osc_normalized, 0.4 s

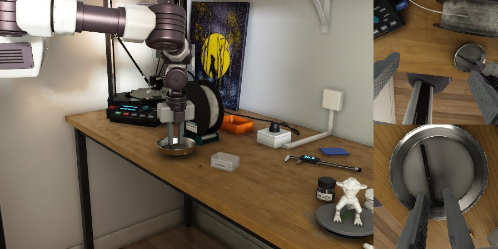R 500 26 790, 0 10 -99, 100 8 1, 22. L 512 218 1048, 0 0 -100, 28 -96 0, 104. Camera 229 -1234 1252, 23 93 -29, 97 -24 0

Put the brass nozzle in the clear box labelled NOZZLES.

[0.234, -0.481, 0.050, -0.112, -0.027, 0.370, 0.58, 0.001, -0.003, 0.000, 0.000, 0.000, 0.000, -1.00]
